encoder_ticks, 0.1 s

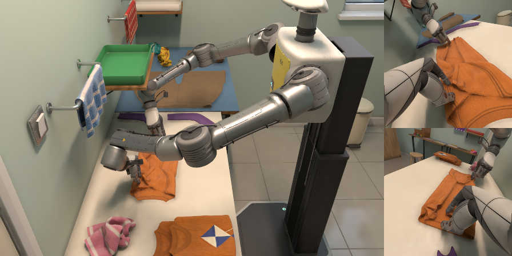R joints 54 43 -64 75 112 -68 -54, 595 -170 27, -34 2 -94, 3 100 1, 12, tips 15 30 134, 17 71 135, 7 47 80, -11 44 71. L joints 66 34 -76 58 121 -62 -63, 676 132 35, -21 -1 -98, -4 100 0, 11, tips 15 -32 134, 17 -70 135, 7 -47 80, -11 -44 71. Torso joints 771. Base. Camera 453 1150 984, 0 -82 -57, -100 0 -1
2665,2534,1317,2906,3326,1272,1439,12,15,30,134,17,71,135,7,47,80,-11,44,71,2798,2438,1189,2709,3426,1340,1329,11,15,-32,134,17,-70,135,7,-47,80,-11,-44,71,771,0,0,2048

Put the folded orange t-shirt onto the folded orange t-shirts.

2653,2568,1325,2972,3298,1324,1441,16,15,27,134,17,74,135,7,47,80,-11,44,71,2809,2477,1158,2791,3419,1409,1348,15,14,-28,134,16,-74,135,7,-47,80,-11,-44,72,770,0,0,2048
